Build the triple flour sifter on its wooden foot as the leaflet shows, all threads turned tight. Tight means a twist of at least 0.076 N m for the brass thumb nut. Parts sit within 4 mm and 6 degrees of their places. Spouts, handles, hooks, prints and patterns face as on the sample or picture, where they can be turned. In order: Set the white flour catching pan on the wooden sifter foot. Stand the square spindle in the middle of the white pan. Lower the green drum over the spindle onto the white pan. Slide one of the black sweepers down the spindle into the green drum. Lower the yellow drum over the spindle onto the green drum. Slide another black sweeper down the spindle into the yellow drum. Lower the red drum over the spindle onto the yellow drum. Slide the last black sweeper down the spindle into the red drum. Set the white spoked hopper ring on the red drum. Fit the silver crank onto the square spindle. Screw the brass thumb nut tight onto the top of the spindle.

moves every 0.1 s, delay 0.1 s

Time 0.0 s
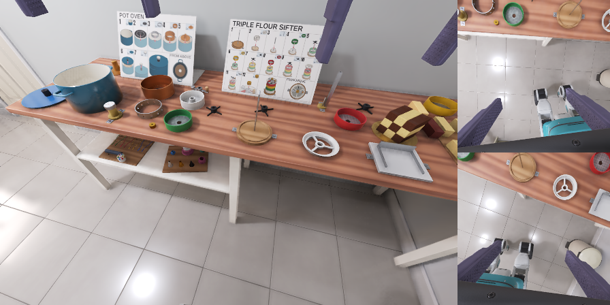C548 R546525315500600500600500497128e592474259 L459514319500600500600500497128e416469261

hold
B500500496
B500500485
B500500469
L502500500 B500500455
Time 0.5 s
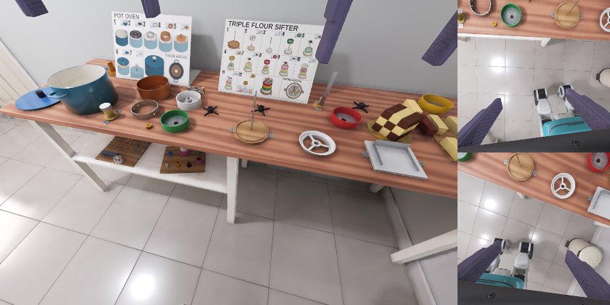C548 R546525315500600500600500497128e592474260 L459514319500600500600500497128e416469260

R502500500 B500500444
B500500435
R501500499 B500500430
B500500429
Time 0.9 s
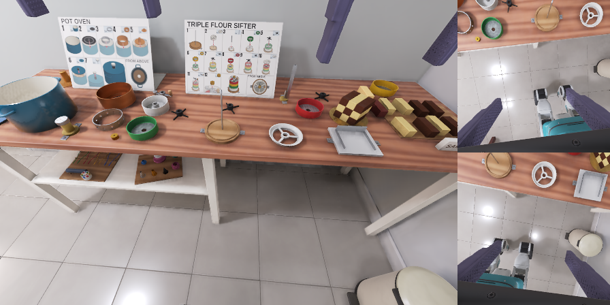C548 R546525315500600500600500497128e591474261 L459514319500600500600500497128e415469259

B500500431
L500500500 B500500436
B500500445
B500500457
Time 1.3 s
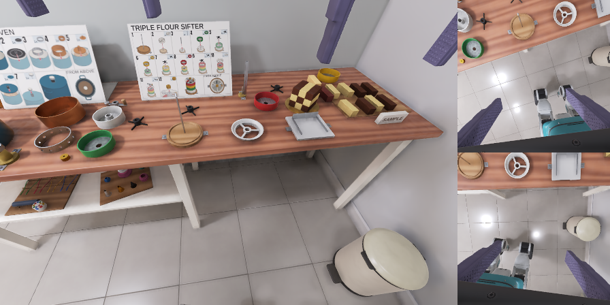C548 R546525315500600500600500497128e592474258 L459514319500600500600500497128e416469261

R499500500 L499500500 B500500471
B500500485
R498500501 L498500500 B504500496
B513500501
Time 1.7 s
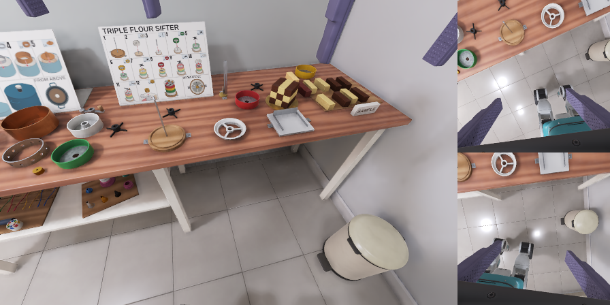C548 R546525315500600500600500497128e592474258 L459514319500600500600500497128e416469261

B524500501
B535500500
B545500500
B553500500
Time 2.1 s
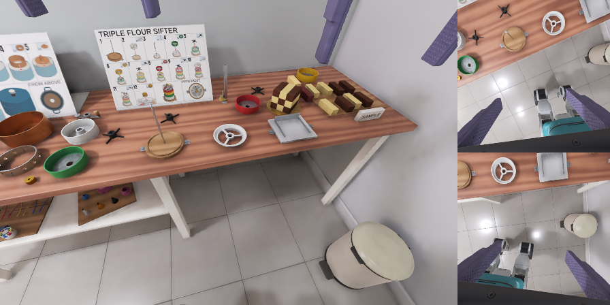C548 R546525315500600500600500497128e592474256 L459514319500600500600500497128e416470259

B560500499
B564500499
B566500500
B565500500
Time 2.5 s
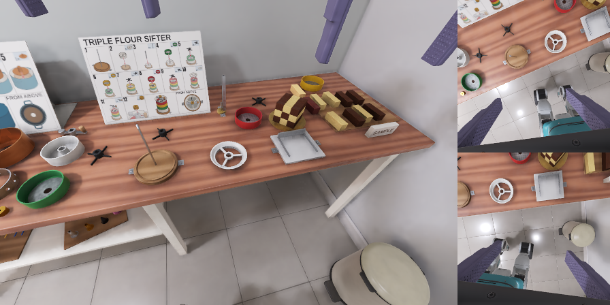C548 R546525315500600500600500497128e592474255 L459514319500600500600500497128e416469258

B563500500
B560500500
B554500500
B546500499
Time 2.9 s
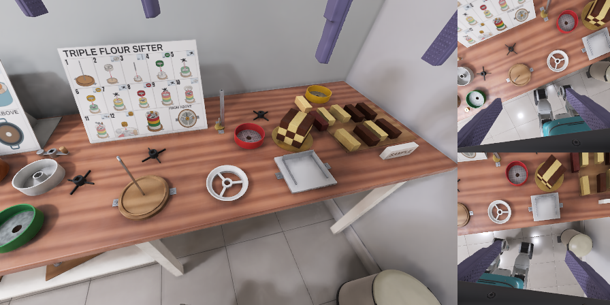C548 R546525315500600500600500497128e592474255 L459514319500600500600500497128e416469258

B536500499
B526500500
B515500500
B505500502
